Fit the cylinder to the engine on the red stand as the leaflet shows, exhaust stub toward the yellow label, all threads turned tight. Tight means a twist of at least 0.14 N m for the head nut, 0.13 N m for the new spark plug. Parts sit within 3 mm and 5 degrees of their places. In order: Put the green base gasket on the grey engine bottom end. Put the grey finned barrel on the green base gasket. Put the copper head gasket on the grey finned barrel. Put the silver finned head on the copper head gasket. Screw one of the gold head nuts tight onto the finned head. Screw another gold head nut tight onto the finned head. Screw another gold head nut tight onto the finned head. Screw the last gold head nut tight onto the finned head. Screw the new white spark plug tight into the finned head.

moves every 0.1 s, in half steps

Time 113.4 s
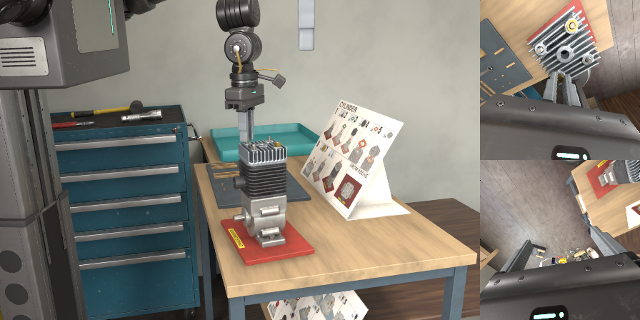C516 R522505421500600500511500599110e464426401 L499562511500600500441500419012e501451557

L502504499502608499500
L502502499500608500500e499502496
L500502497500610500500e501504502
L500502497500610500500
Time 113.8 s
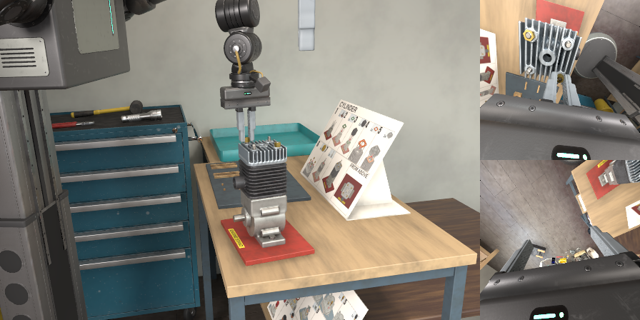C516 R522505421500600500511500599110e464426401 L500562511501600500401501483012e500451557

L500502497500610500500e501504502
L500502497500610500500
L500502497500610500500e500502497
L500502497500610500500e502506499
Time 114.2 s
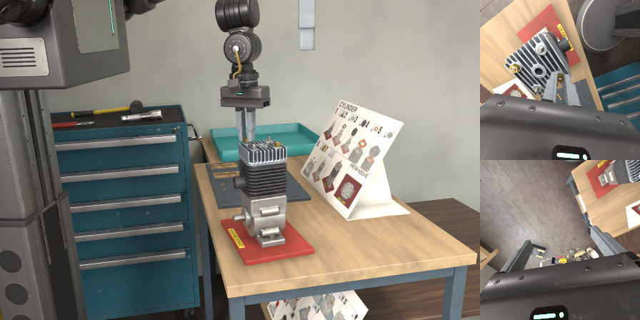C516 R522505421500600500511500599110e464426401 L500562511501600500418500557012e500451556

L500502497500608500500
L499502498500610500500
L499502498500602500500
L499502498501566502500
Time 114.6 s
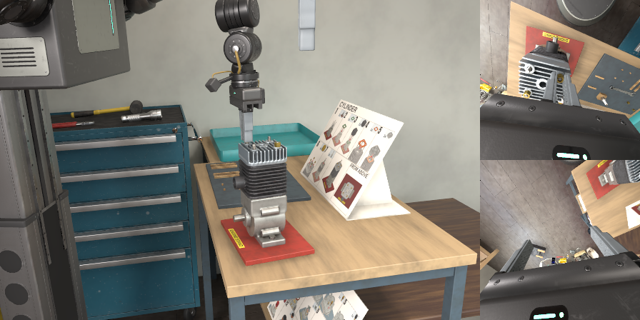C516 R523505421500600500511500599110e464426401 L500562511501600500470500595012e500449555

hold
hold
hold
L499502498500500500511
hold
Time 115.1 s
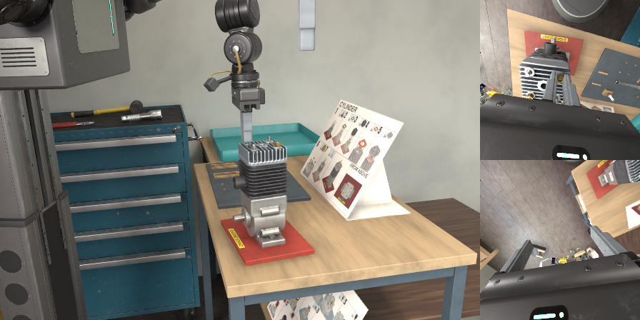C516 R523505421500600500511500599110e464426401 L500562511501600500481500598015e499449555

hold
hold
L500500500500476500500
L501500502500434500500
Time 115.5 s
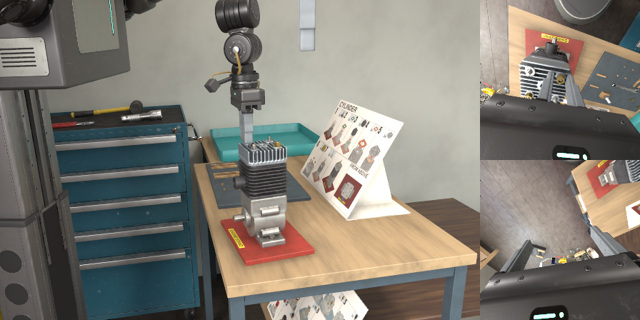C516 R523505421500600500511500599110e464426401 L499563511500600501469500595023e500449555

L501498502499402498500
L501500502499390498500
L498500501498386501500e507518515
L500500500498386501500
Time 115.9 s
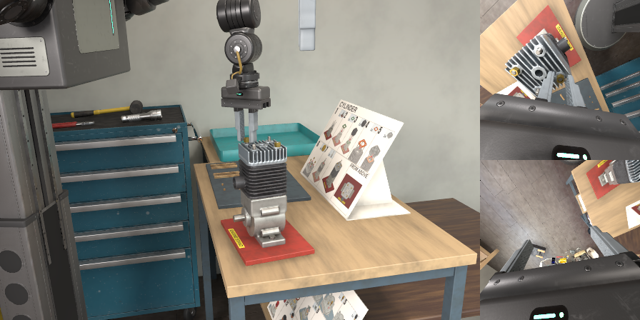C516 R523505421500600500511500599110e464426401 L500563511500600500411500545023e501453558

L500500500500388500500
L500500500500390500500
L498500501500388500500
L498500501500386500500e504518507
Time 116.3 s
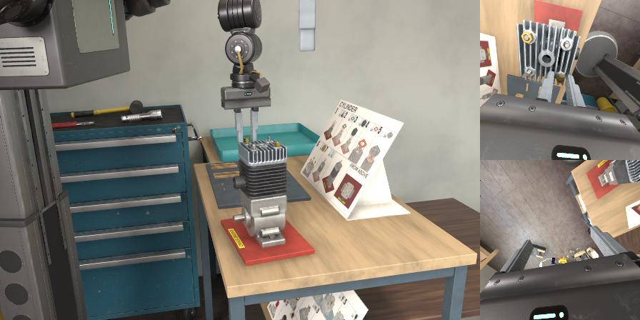C516 R523505421500600500511500599110e464426401 L500563511500600500405500467023e503458561

L500500500499386498500
L500500500499388498500
L499500498500388500500
L499500498500390500500
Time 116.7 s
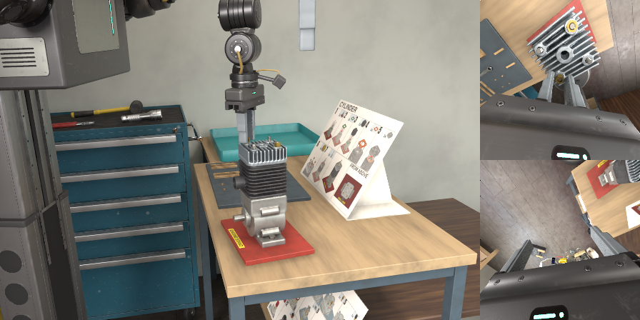C516 R523505421500600500511500599110e464426401 L500563511500600500458500409023e504462564

L500500500500388500500e504520507
L501500502500388500500
L500500500500386500500
L500500500500388500500e502516506
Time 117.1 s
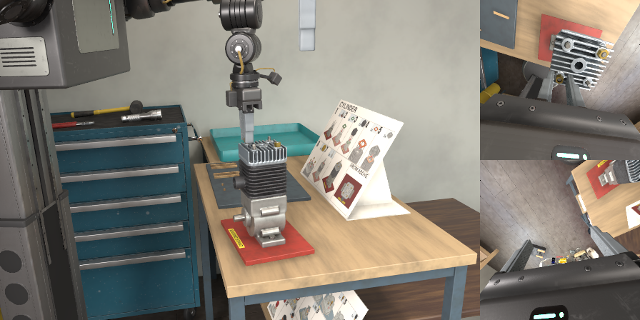C516 R523505421500600500511500599110e464426401 L500563511500600500537500407023e505467565

L498500501500388500500
L500500500500388500500e500492500
L500500500500388500500
L500498500500388500500e500502500
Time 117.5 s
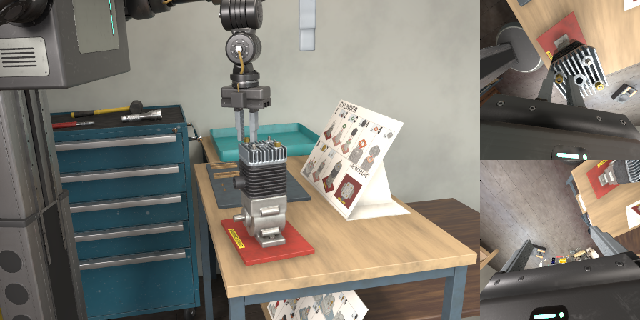C516 R523505421500600500511500599110e464426401 L500563511501600500588500452023e505467565

L497500500500388500500e499496496
L498500501500388500500
L500500500500388500500e502506506
L500500500499388498500e500498500
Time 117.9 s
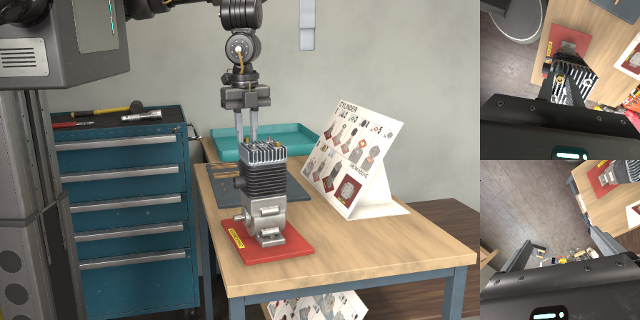C516 R523505421500600500511500599110e464426401 L500563511500600500592500540023e505468566

L500500500499412498500e498486494
L500500500500456500500
hold
hold
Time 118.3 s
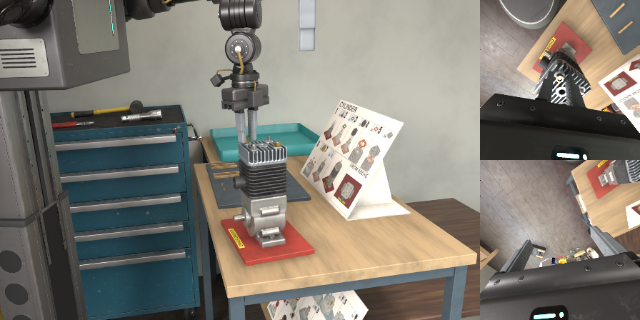C516 R523505421500600500511500599110e464426401 L500563511501600500576499565023e504466565

L498500501498500501500
hold
L498500501500500500500
L500500500500500500486
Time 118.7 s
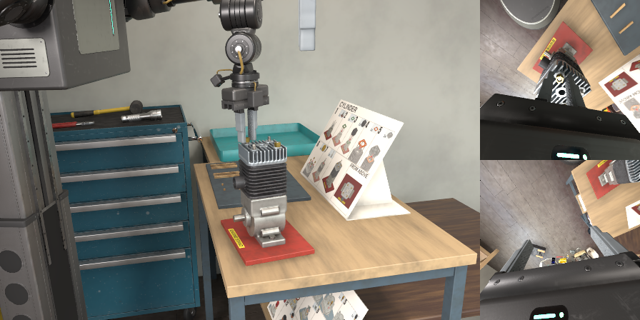C516 R523505421500600500511500599110e464426401 L500563511500600500576500566023e505467565

hold
hold
hold
L500500500500524500500
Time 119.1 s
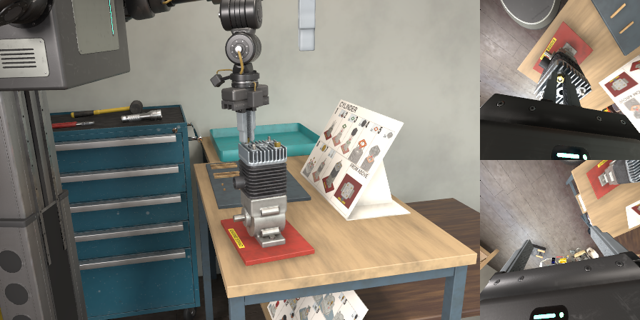C516 R522505421500600500511500599110e464426401 L500563511500600500576500565012e505467565

L500500500502566499500
L500500500502600499500
L500500500500610500500e496478490
L500500500500612500500
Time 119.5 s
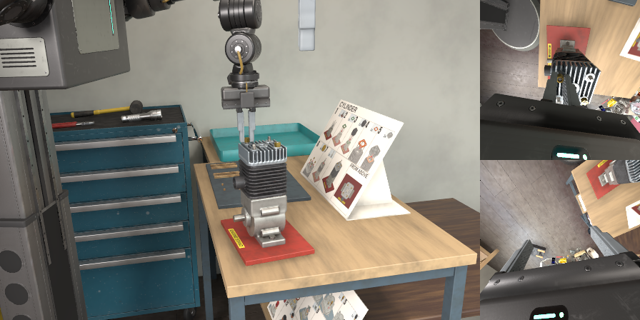C516 R522505421500600500511500599110e464426401 L500563511500600500600500501012e504464564

L501500502502612499500
L501500502502614499500e495478488
L501500502500612500500
L501500502500614500500
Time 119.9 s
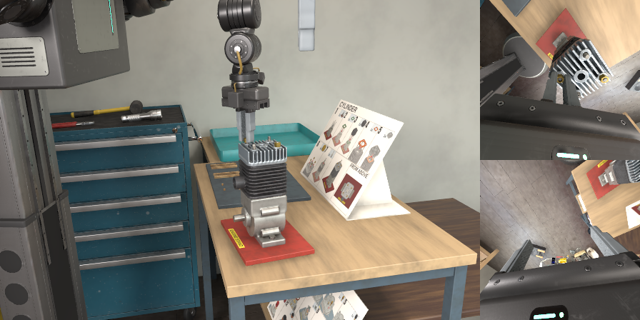C516 R522505421500600500511500599110e464426401 L499563511500600500570500428012e503460562

L501500502502612499500e494476487
L503500500502612499500
L503500500502612499500e493474485
L503500500500610500500
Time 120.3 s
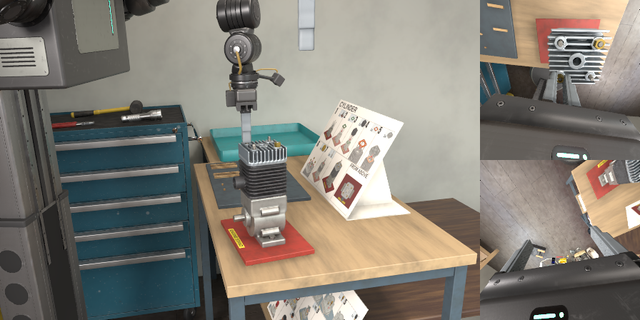C516 R522505421500600500511500599110e464426401 L499563511500600500497500400012e502455559

L503500500500610500500
L502500499502612499500e491474484
L502500499502614499500e495488488
L502500499500612500500
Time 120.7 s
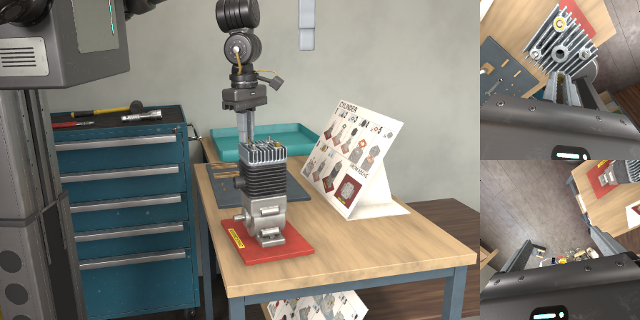C516 R522505421500600500511500599110e464426401 L499563511500600501426501433012e501452557

L502500499500612500500
L502500499500614500500e501502502
L502500499500612500500
L502500499500610500500e500502500
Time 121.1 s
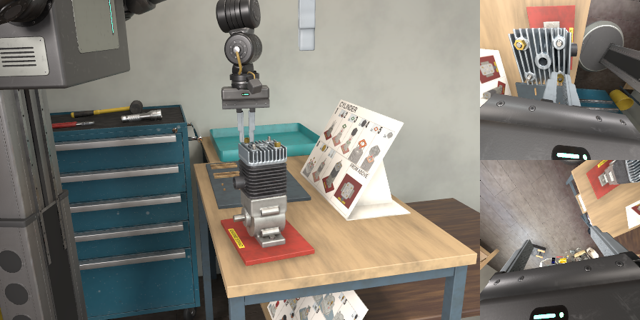C516 R523505421500600500511500599110e464426401 L500563511500600500400500507012e501451557

L502500499500612500500e500502500
L502500499500612500500
L502500499500612500500e501504502
L500500500500614500500
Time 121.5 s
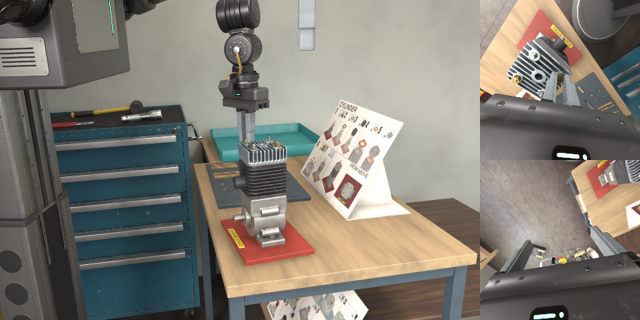C516 R522505421500600500511500599110e464426401 L500563511500600500436500577012e501451557

L500500500500612500500
L500500500500590500500
L500500500500546500500
hold
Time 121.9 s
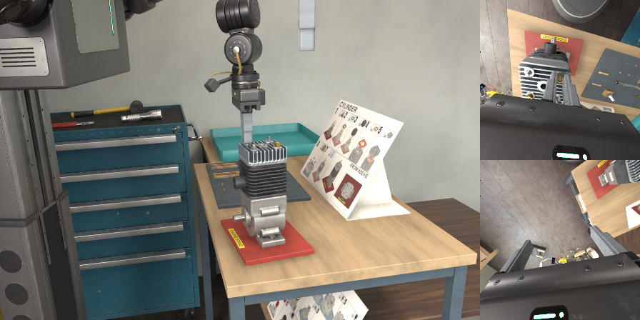C516 R522505421500600500511500599110e464426401 L500563511500600500481500598012e500450555

hold
L500500500500500500511
hold
hold
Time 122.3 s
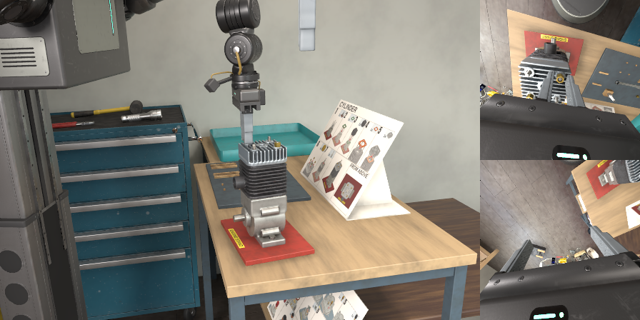C516 R523505421500600500511500599110e464426401 L500563511500600500481500598023e500450555

hold
L500500500500492500500
L500500500500456500500
L500500500500414500500
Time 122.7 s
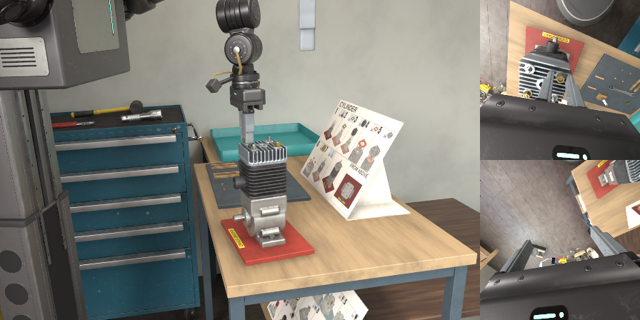C516 R523505421500600500511500599110e464426401 L500563511500600500461500592023e500450556

L498500501500392500500
L498500501499388498500
L500500500499386498500
L500500500500388500500e506516513
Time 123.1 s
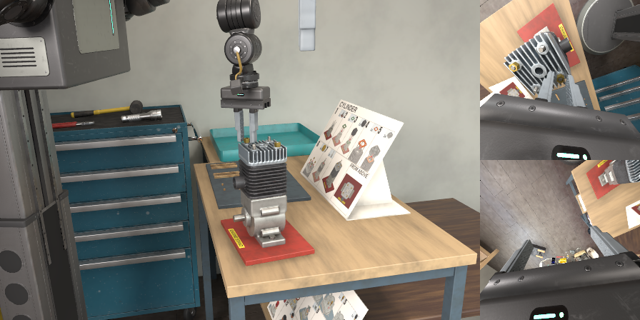C516 R523505421500600500511500599110e464426401 L500563511501600500407501536023e502455559

L499500498500390500500
L499500498500386500500
L500500500499386498500
L501500502499388498500
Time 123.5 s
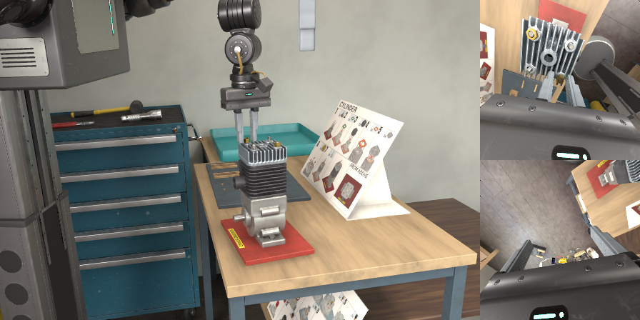C516 R523505421500600500511500599110e464426401 L500563511501600500409501458023e503460562

L498500501500390500500e504518507
L498500501498388501500
L500500500500388500500
L499500498500388500500
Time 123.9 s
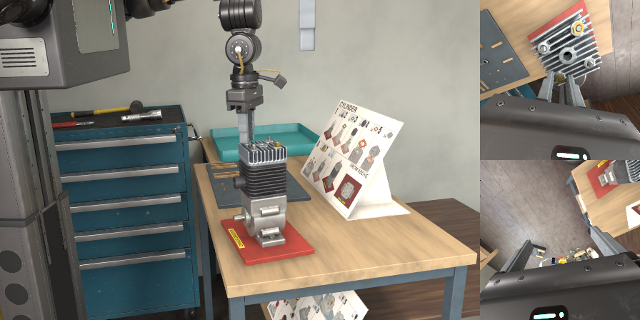C516 R523505421500600500511500599110e464426401 L500563511500600500467500406023e504464564

L499500498500388500500e501514502
L500500500500386500500
L500500500500388500500
L498500501500388500500e502514506
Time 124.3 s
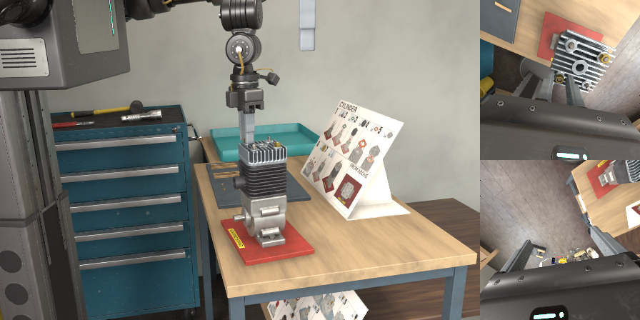C516 R523505421500600500511500599110e464426401 L500563511500600500546500411023e505468565

L500500500500388500500e499496496
L500500500500388500500
L500500500500388500500e500504500
L500500500500386500500e499494496
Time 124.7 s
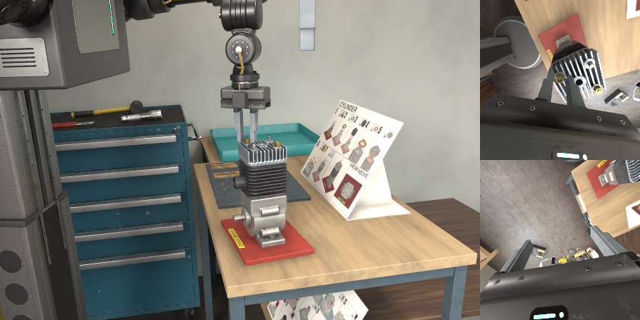C516 R523505421500600500511500599110e464426401 L500563511500600500596500471023e505468566

L500500500500388500500
L498500501500388500500e500504500
L498500501500388500500e500494500
L500500500499396498500
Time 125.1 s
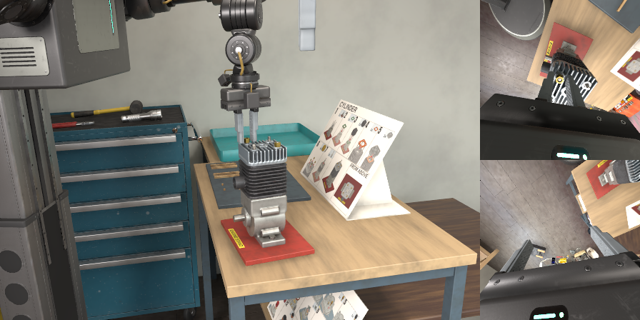C516 R523505421500600500511500599110e464426401 L500563511500600500587500548023e505468565

L500498500499432498500
L500500500500472500500
hold
hold
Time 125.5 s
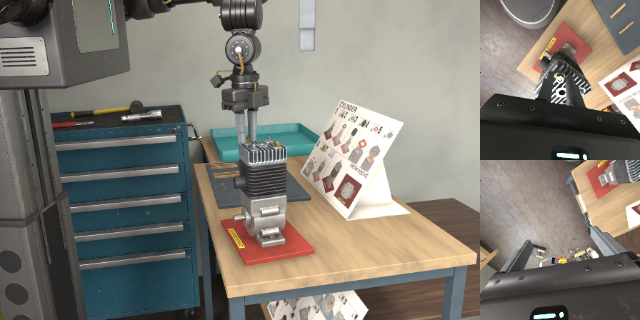C516 R523505421500600500511500599110e464426401 L500563511501600500575499566023e505469566

L498500501500502500486
hold
hold
hold
L500498500500506500500
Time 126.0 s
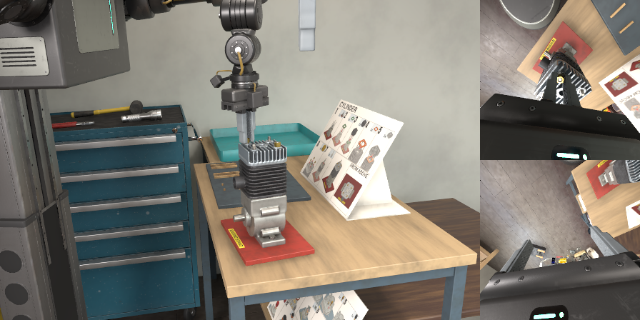C516 R523505421500600500511500599110e464426401 L500563511501600500576500565012e505469566

L500500500500544500500e498486494
L500500500500586500500
L500500500500608500500
L500500500500610500500e496478490
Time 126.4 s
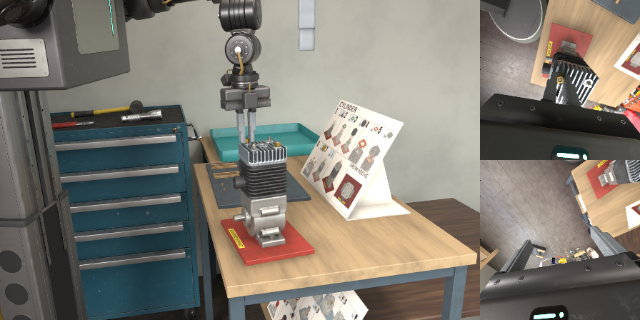C516 R522505421500600500511500599110e464426401 L500563511500600500598500521012e504466565

L500500500502612499500
L501500502502614499500
L501500502500612500500
L501500502500612500500e494476487
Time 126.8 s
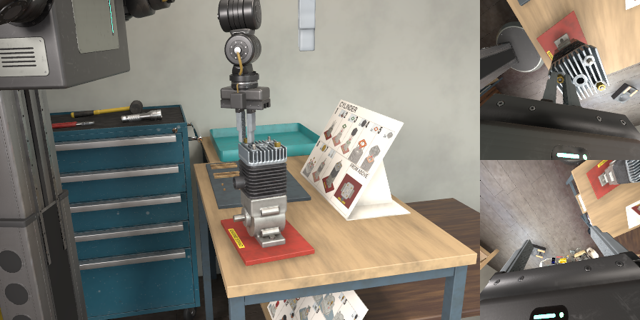C516 R522505421500600500511500599110e464426401 L499563511500600500583500444012e504462563

L501500502502612499500
L501500502502612499500
L503500500502612499500
L503500500500612500500e493478485
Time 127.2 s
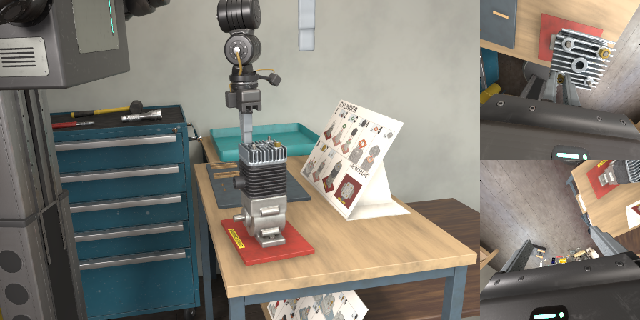C516 R522505421500600500511500599110e464426401 L499563511500600500517500401012e503457560

L503500500500612500500
L502500499502612499500
L502500499502612499500
L502500499500612500500
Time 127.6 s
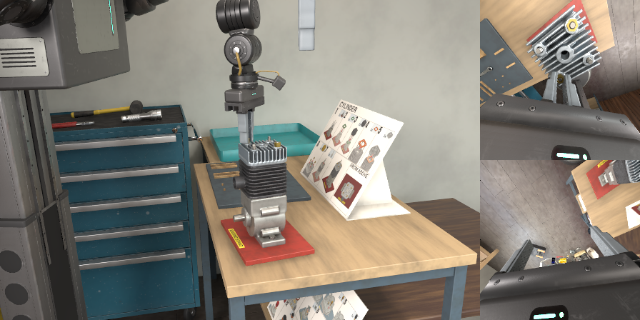C516 R522505421500600500511500599110e464426401 L499563511500600500441500419012e501453557

L502500499500612500500e499494498
L502500499500614500500
L502500499500612500500e501502502
L502500499500614500500
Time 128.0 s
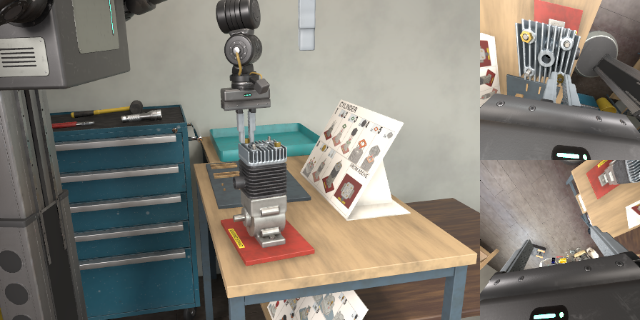C516 R522505421500600500511500599110e464426401 L500563511500600500401500487012e501452557

L502500499500612500500e499496498
L502500499500612500500e500500500
L502500499500612500500
L502500499500614500500e501504502
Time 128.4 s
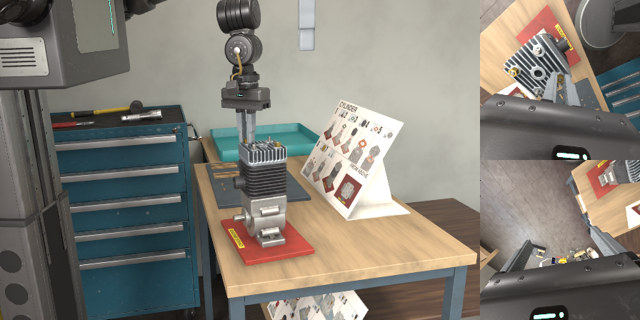C516 R522505421500600500511500599110e464426401 L500563511500600500422500563012e501451556

L500500500500612500500
L500500500500604500500
L500500500500568500500
hold
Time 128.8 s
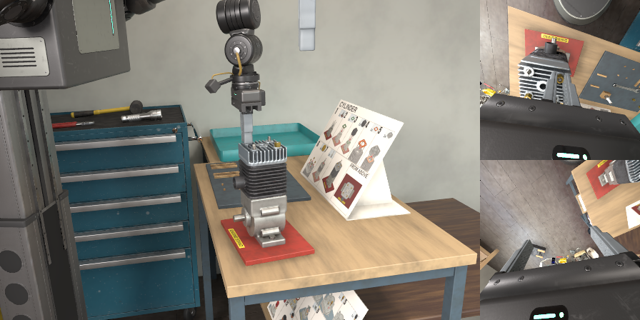C516 R523505421500600500511500599110e464426401 L500563511500600500476500597012e500450556

hold
hold
L500500500500500500511
hold
hold
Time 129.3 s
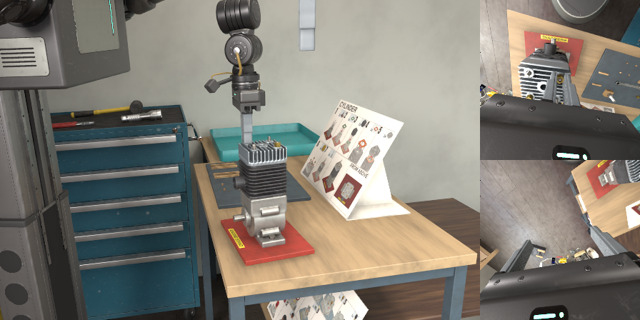C516 R523505421500600500511500599110e464426401 L500563511500600500481500598018e500450556

hold
L500500500500476500500
L500500500500434500500
L500500500500400500500
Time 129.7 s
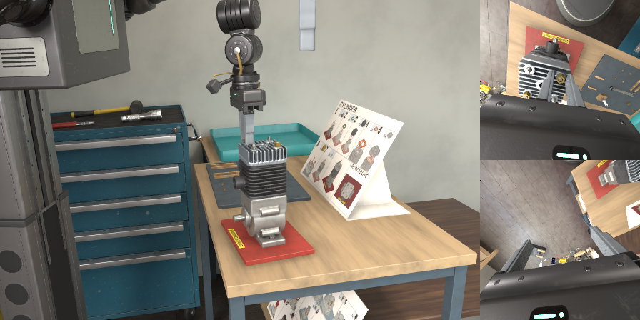C516 R523505421500600500511500599110e464426401 L500563511500600500462500592023e501452557

L498500501500388500500
L498500501499388498500
L500500500499388498500
L500500500500388500500
